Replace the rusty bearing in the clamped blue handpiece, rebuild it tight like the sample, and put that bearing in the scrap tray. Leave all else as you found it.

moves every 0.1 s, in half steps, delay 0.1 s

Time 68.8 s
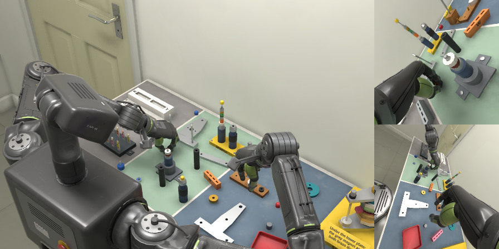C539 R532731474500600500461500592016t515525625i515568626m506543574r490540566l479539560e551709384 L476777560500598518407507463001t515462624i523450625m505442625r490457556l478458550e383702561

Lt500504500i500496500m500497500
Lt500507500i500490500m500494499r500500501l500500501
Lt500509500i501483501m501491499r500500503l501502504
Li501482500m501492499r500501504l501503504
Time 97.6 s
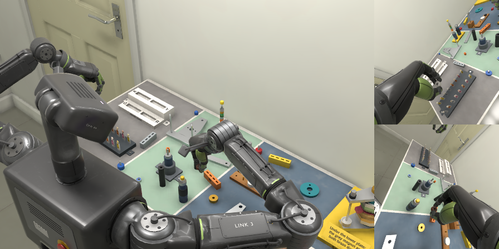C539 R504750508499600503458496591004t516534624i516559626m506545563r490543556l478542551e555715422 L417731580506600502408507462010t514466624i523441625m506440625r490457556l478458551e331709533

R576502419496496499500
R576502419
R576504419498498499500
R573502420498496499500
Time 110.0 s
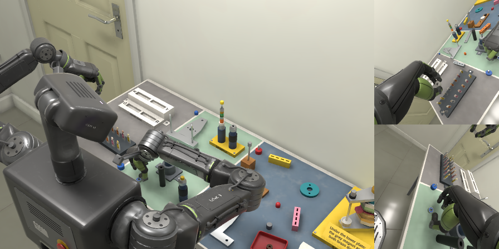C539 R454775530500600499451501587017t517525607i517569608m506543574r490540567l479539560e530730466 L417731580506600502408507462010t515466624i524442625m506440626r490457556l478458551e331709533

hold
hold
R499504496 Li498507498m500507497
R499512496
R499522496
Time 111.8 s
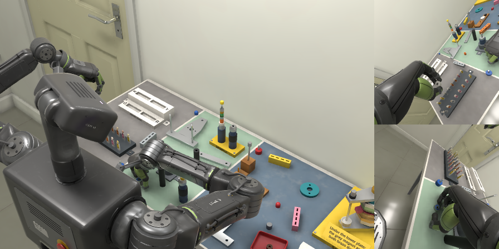C539 R454783529500600499451501587017t517525607i517569608m506543574r490540567l479539560e529735465 L417731580506600502408507462010t515466624i523441625m506440625r490457556l478458551e331709533

R501502498
R501504496
R501498498
hold
R501498498i499500500
hold
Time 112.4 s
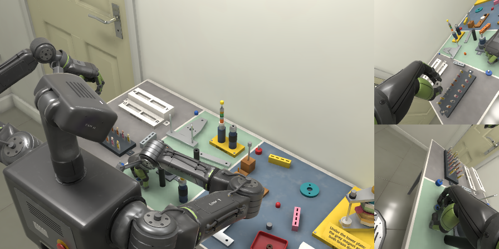C539 R454784529500600499451501587017t517525607i517569607m506543574r490540567l479539560e529735465 L417731580506600502408507462010t515466624i523441625m506440625r490457556l478458551e331709533

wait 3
R501496498
hold
hold
R500500500
hold
R501500498
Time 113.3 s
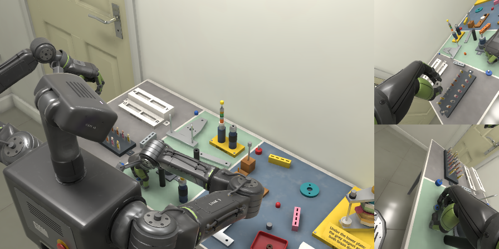C539 R454784529500600499451501587017t517525607i517569607m506543574r490540567l479539560e529735465 L417731580506600502408507462010t515466624i523441625m506440625r490457556l478458551e331709533

hold
hold
Rt501505500i501495501
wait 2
Ri500495500
Rt500501500i500495500
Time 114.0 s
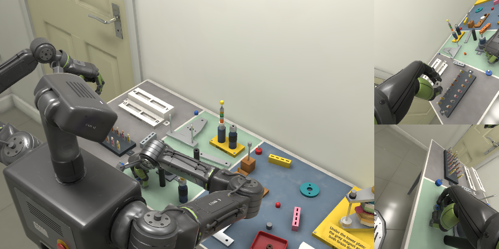C539 R454784529500600499451501587010t518529607i518564608m506543574r490540567l479539560e529735465 L417731580506600502408507462010t515466624i523441625m506440625r490457556l478458551e331709533

Rt500502500i501495500
Rt500503499i501495500
Rt500500499i500499499
Rt500502498i500498498m500500499r500500498l500500498
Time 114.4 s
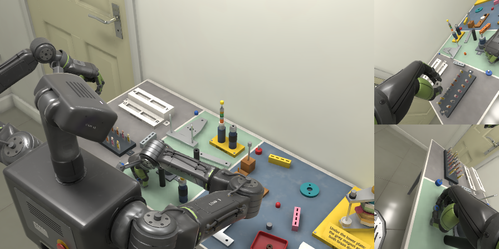C539 R454784529500600499451501587006t518530607i519560608m506543574r490540567l479539560e529735465 L417731580506600502408507462010t515466624i523441625m506440625r490457556l478458551e331709533

R501502498t500503498i500497498m500500497r500500497
Rt500504499r500500497l501500497
Rm500500497r500500497
Rm500500497r500500497l501501498
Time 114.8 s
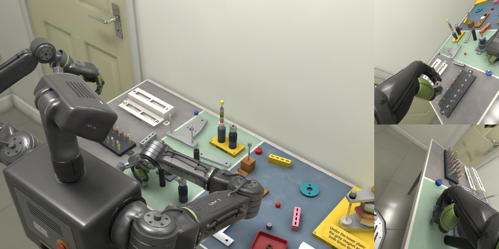C539 R454784529500600499451501587005t518532606i518560607m506543571r490540564l479539558e529735465 L417731580506600502408507462010t515466624i523441625m506440625r490457556l478458551e331709533

R501502498m500500497r500500497l500500498
Rm500500497r500500497l500500498
hold
Rm500500497r500501498l500501498
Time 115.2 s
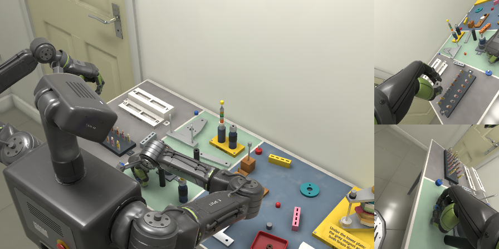C539 R454784529500600499451501587005t518532606i518560607m507544567r490540560l479540554e529735465 L417731580506600502408507462010t515466624i523441625m506440625r490457556l478458551e331709533

hold
hold
R501496498m500501499r500501499l500501499
R501492498
R501488498
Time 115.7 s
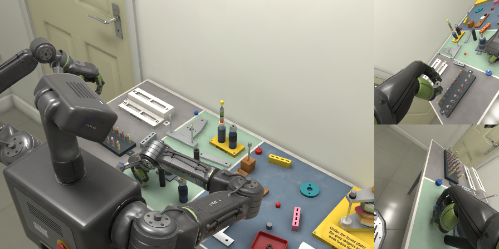C539 R454784529500600499451501587005t518532606i518560607m507544565r490541558l478541553e529735465 L417731580506600502408507462010t515466624i523441625m506440625r490457556l478458551e331709533

R499484497
R501482498
R501484498
R501490498
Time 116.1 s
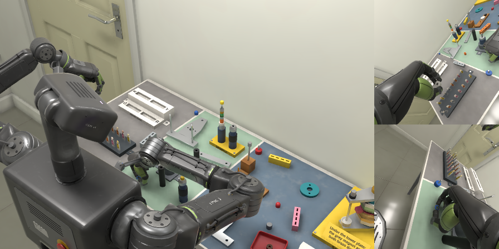C539 R454781529500600499451501587005t518532606i518560608m507544564r490541558l478542552e530733465 L417731580506600502408507462010t515466624i523441625m506440625r490457556l478458551e331709533

hold
hold
R501488498
R501476498
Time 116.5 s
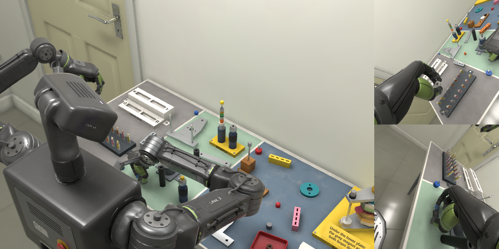C539 R454780529500600499451501587005t518532606i518560608m507544564r490541558l478542552e530733465 L417731581506600502408507462010t515466624i523441625m506440625r490457556l478458551e331709533

R501458498
R499442496
R499420497
R501410496
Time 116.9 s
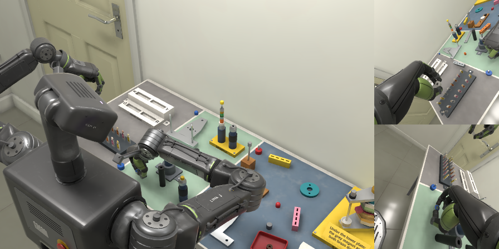C539 R454772529500600499451501587005t518532606i518560608m507544564r490541558l478542552e530729467 L417731581506600502408507462010t515466624i523441625m506440625r490457556l478458551e331709533

R512412502 Lt500487495i498508497m500506497
R525424506500502500500e510450501
R546444514500506500500
R562466522500510500500
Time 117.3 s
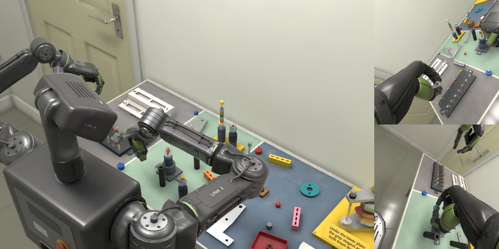C539 R457754530500600500452501588005t518532606i518560608m507544564r490541558l478542552e532719468 L417731581506600502408507462010t514466624i523441625m506440625r490457556l478458551e331709533

R576484526500512500500
R578494526500510500500
R564504522500508500500
R546510514500506500500 Lt503487496
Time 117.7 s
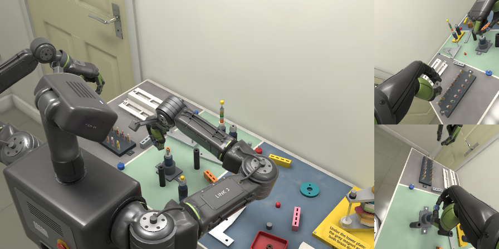C539 R472750536500600499458501591005t518532606i518560608m507544564r490541558l478542552e537716463 L417731580506600502408507462010t513466623i523442625m506440625r490457556l478458551e331709533

R523514507500504500500
R510516501
R503510499
hold
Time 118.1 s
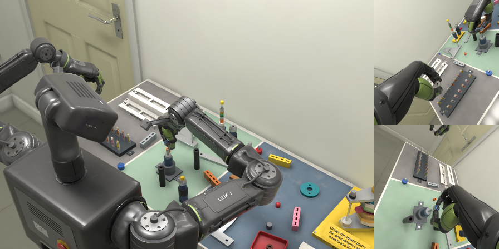C539 R478753538500600499461501592005t518532606i518560608m507544564r490541558l478542552e538718461 L417731581506600502408507462010t514466623i523441625m506440625r490457556l478458551e331709533

hold
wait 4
R501508498
R501516498
R501520498
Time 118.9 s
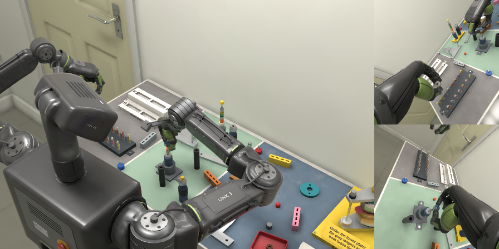C539 R478754538500600499461501592005t518532606i518560608m507544564r490541558l478542552e538719461 L417731580506600502408507462010t514466623i523441625m506440625r490457556l478458551e331709533

R501518498
hold
hold
hold
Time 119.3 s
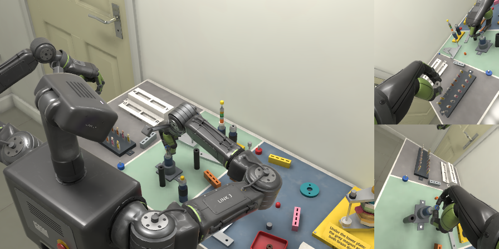C539 R478758538500600499461501592005t518532606i518560608m507544564r490541558l478542552e538721460 L417731581506600502408507462010t514466623i523441625m506440625r490457556l478458551e331709533

R501500498
hold
R501502496
R499502496
R499504497
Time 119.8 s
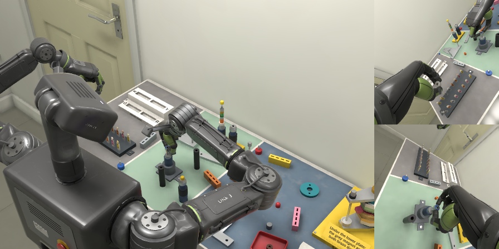C539 R479758538500600499461501592005t518532606i518560608m507544564r490541558l478542552e538721460 L417731581506600502408507462010t514466623i523441625m506440625r490457556l478458551e331709533

R501506498
R501508498
R501508498
R501508498
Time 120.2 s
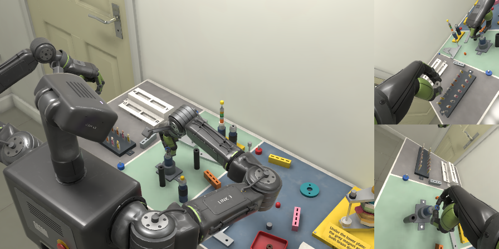C539 R478760538500600499461501592005t518532606i518560608m507544564r490541558l478542552e538722460 L417731580506600502408507462010t514466623i523441625m506440625r490457556l478458551e331709533

R501508498
R501508498
hold
R501496498
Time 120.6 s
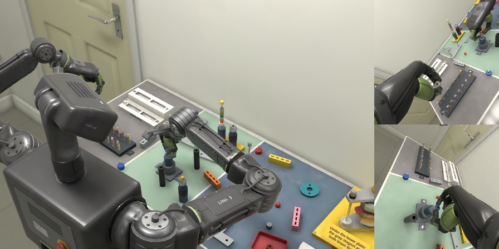C539 R479762538500600499461501592005t518532606i518560607m507544564r490541558l478542552e538723460 L417731580506600502408507462010t514466623i523441625m506440625r490457556l478458551e331709533

hold
hold
hold
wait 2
Rt500501499i500498499
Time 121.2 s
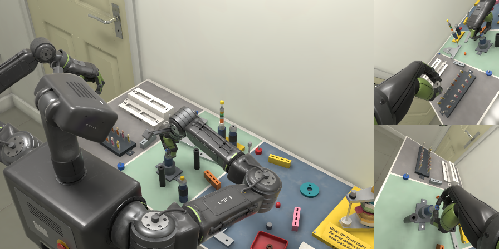C539 R479761538500600499461501592005t518532606i518560607m507544564r490541558l478542552e538723460 L417731580506600502408507462010t514466623i523441625m506440625r490457556l478458551e331709533

Rt500500499i500499500
Rt500498500i500502500
Rt500495500i500504500
Rt499494502i499507500m500499502r500500502l500500501
Rt499495500m500499505r500500503l500498503
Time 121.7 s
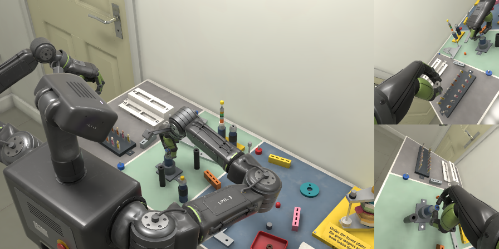C539 R479761538500600499461501592010t518529606i518563608m507544564r490541558l478542552e538723460 L417731581506600502408507462010t514466623i523441625m506440625r490457556l478458551e331709533

Rt499498500m500500506r500500504l500499502
R499498496t500500499m500500506r500500504l501498504
Rt500501500m500500505r499500503
Rl501499503
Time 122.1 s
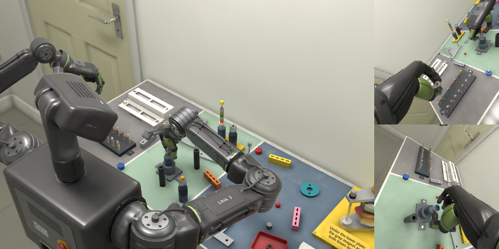C539 R478761538500600499461501592015t517526606i517568608m507544571r490541563l479540556e538723460 L417731580506600502408507462010t514466623i523441625m506440625r490457556l478458551e331709533

R501498498r500500502l500500502
Rl500500502
hold
R501492498r500499501
R501484498
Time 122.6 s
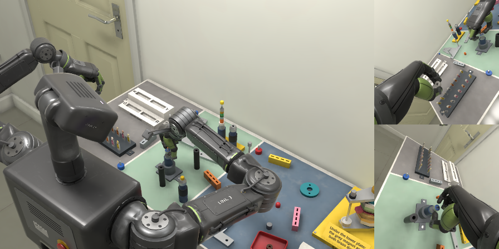C539 R478761538500600499461501592014t517526607i517568608m507543574r490541565l479539559e538723460 L417731581506600502408507462010t514466623i523441625m506440625r490457556l478458551e331709533

R499472496
R498460493
R498458493
R497466495
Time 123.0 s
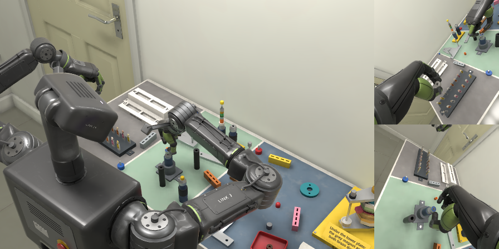C539 R478755538500600499461501592014t517526607i517568608m507543574r490540566l479539559e538721460 L417731581506600502408507462010t514466623i523441625m506440625r490457556l478458551e331709533

R497478495
hold
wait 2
Rt500500501i500501502m500500501
Rt501494509i500508511m499501512
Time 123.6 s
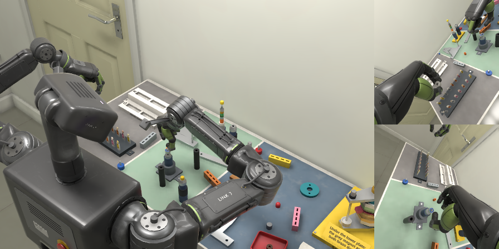C539 R478751537500600499461501592014t517526607i517568608m507543574r490540566l479539559e538718461 L417731581506600502408507462010t514466623i523441625m506440625r490457556l478458551e331709533

Rt500481516i500523517m498514535
Rt499469515i504532513m499537546
Rt500469507m501557537
Rt499481501i506511500m502547517
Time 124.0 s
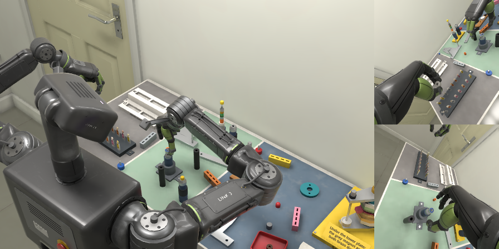C539 R478752537500600499461501592065t517502624i519597625m505566617r490540566l479539559e538718461 L417731580506600502408507462010t514466623i523441625m506440625r490457556l478458551e331709533

Rt498492499i504506499m501528502
Rt498497499m500511499
hold
R501498496t499509501i500492501m500493500
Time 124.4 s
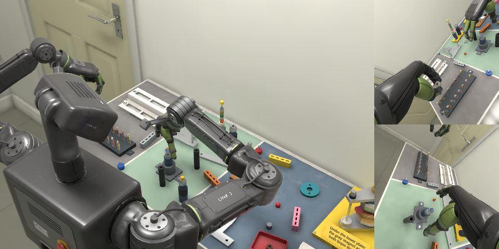C539 R478752537500600499461501592096t516489623i524606624m506605625r490540566l479539559e538718461 L417731580506600502408507462010t514466623i523441625m506440625r490457556l478458551e331709533

R502498492t499517501i500488501m500488500
R504498489t500516501i500486501m500488500
R506498487t500513500i500488500m500488500
R507498485t500514500i500488500m500488500
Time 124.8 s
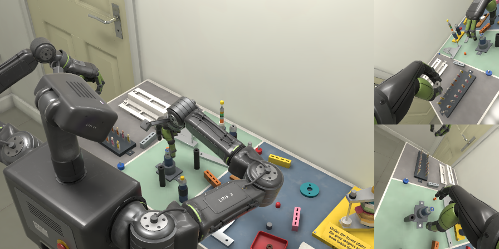C539 R478752536500600499461501592073t515505624i524592626m506594625r490540566l479539559e539718460 L417731581506600502408507462010t514466623i523441625m506440625r490457556l478458551e331709533

R507498483t500509500i500489500m500488500
R505498483t500506500i500490500m500489500
R505498483t500503500i500495500m500495500
R507498485
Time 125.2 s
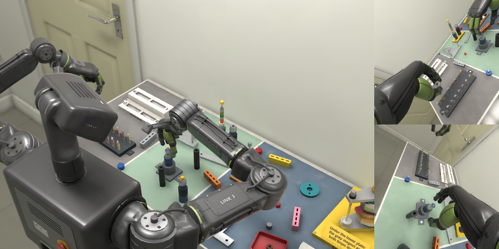C539 R480752533500600499461501592048t515515624i524578626m506579625r490540566l479539559e541719458 L417731580506600502408507462010t514466623i523441625m506440625r490457556l478458551e331709533

R507500485t501515498i500493499m500493498r500500498l500500498
R504500487t500504500i500497500m500497500r499500500l501500500
R502498492t500497500i500501500m501500500r500500501l500500501
Ri500503500m500503501l500500501
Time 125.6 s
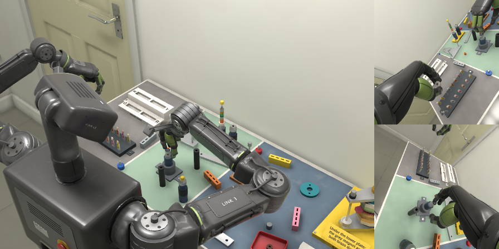C539 R481752531500600499461501592035t515524624i524574625m506574625r490540565l479539559e542719455 L417731580506600502408507462010t514466623i523441625m506440625r490457556l478458551e331709533

hold
hold
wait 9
R499502496
R499506496
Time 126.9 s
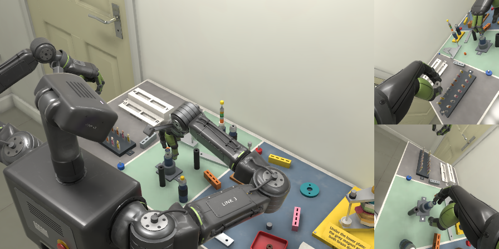C539 R481752531500600499461501592045t515517624i524576625m506577625r490540566l479539560e542719455 L417731580506600502408507462010t514466623i523441625m506440625r490457556l478458551e331709533

R501508496
R501508496
R501506496
hold
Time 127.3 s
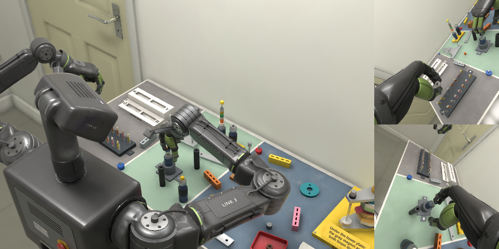C539 R481754530500600499461501592045t515517624i524576625m506577625r490540566l479539560e542720455 L417731580506600502408507462010t514466623i523441625m506440625r490457556l478458551e331709533

R501498498
hold
R501498498
R501502496 Lt501487496i499508497m500505498
R503508497
R503512497
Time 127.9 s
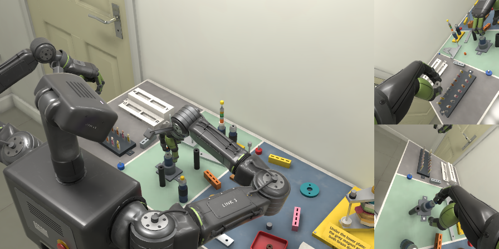C539 R481754530500600499461501592045t515517624i524576625m506577625r490540566l479539560e542720455 L417731580506600502408507462010t514466623i523442625m506440625r490457556l478458551e331709533

R504518495500500500500
R504522495
R506526495i500501501
R506532495
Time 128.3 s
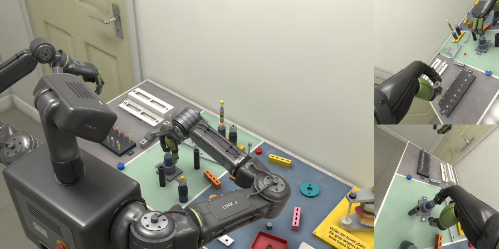C539 R481755530499600502461498592044t515517624i523575625m506575624r490540566l479539560e543722454 L417731580507600502408507462010t514466623i523442625m506440625r490457556l478458551e331709533

R506534494i500502501m501502502
R506536494i500502501m501503502
R506536495m501504502
R506536495m501505503
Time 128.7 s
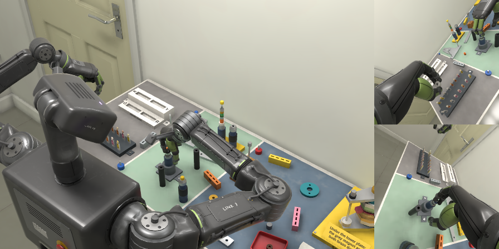C539 R481757530499600503461497592044t515517624i524577625m506574624r490540566l479539560e543723453 L417731580507600503408507462010t514466623i523442625m506440625r490457556l478458551e331709533

R506534495
R506534495m501505503 Lt503486496
R506538494m501506502
R506540494
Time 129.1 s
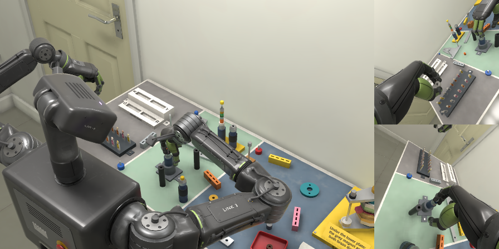C539 R481758530498600504461496592044t515517624i524577625m506575625r490540566l479539560e543724452 L416731580507600503408507462010t514466624i523442625m506440625r490457556l478458551e331709533

R506542494i499501501
Rm501506503
Ri498501501m501507503 Lm500506498
Lt503485495i499508497
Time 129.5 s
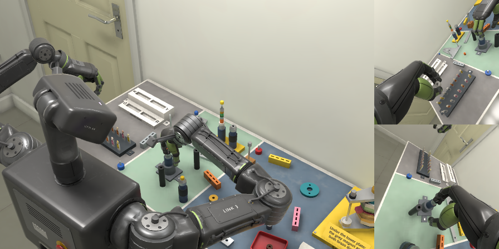C539 R481758530498600505461495592044t515517624i524577625m506575625r490540566l479539560e543725452 L416731580507600503408507462010t514466624i523442625m506440625r490457556l478458551e331709533

hold
Rm501507503
R508540496i499501501 Lt502484495i498509497
R506534495 Lt502484494m500507497
R503524497m501508503
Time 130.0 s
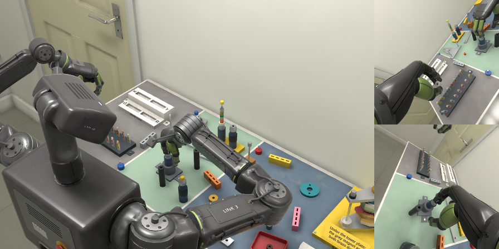C539 R481758530498600505461495592045t515517624i524577625m506576625r490540566l479539560e543725452 L416731580507600503408507462010t515466624i524442625m506440625r490457556l478458551e331709533

R500510500 Li498510496
R499494502i499500500
R498480499m500507502
R498468499
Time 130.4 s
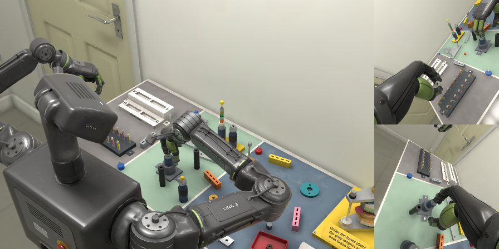C539 R481757530499600501461499592046t515517624i523577626m507578627r490540566l479539560e543723453 L417731580506600502408507462010t515465623i524442625m507440625r490457556l478458551e331709533

R501470498m500500499
R501480496i501500499m500496498
R501490496m500494498
hold
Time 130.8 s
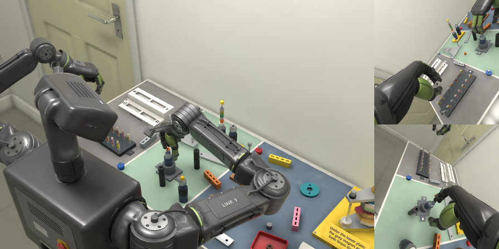C539 R481752530500600500461500592048t515517624i523577626m507582627r490540566l479539560e542720455 L417731581506600502408507462010t514466623i524442625m507440625r490457556l478458551e331709533

Lt503483494
hold
hold
R499488496
R502478494 L501498496
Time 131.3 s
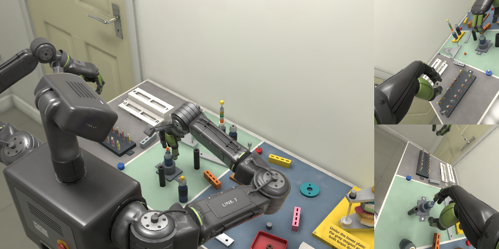C539 R481752531500600499461501592046t515517624i524577625m507577626r490540566l479539560e542720455 L417731581506600502408507462009t515465623i524442625m507440625r490457556l478458551e331709533

R511468485 L509498490
R525464472 L520498483
R544468455 L541496469
R557476440 L560496456
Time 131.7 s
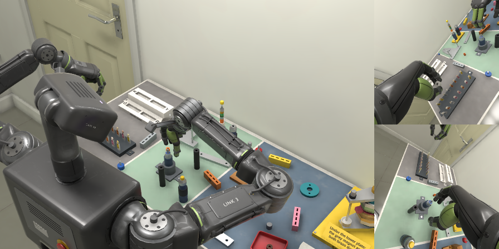C539 R483746528500600499461500592046t515517624i524577625m507577626r490540566l479539560e544717453 L419732579506600502408507462009t515465623i524442625m507440625r490457556l478458551e331709533

R565480432 L574496446
R568482429e536490413 L584496438
R569482427 L587498435
R567480427 L587498435
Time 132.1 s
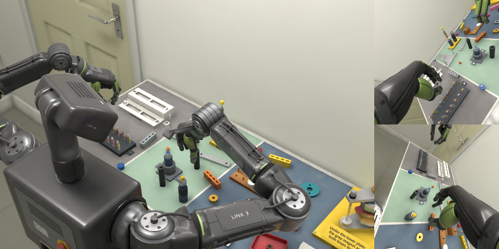C539 R496741514500600500461500592046t515517624i524577625m507577626r490540566l479539560e552715436 L434731568506600503408507462009t515465623i524442625m507440625r490457556l478458551e337705539

R567482427 L587498437
R568482429 L587496437e572454544
R569480427 L589496436
R567480427 L587498435
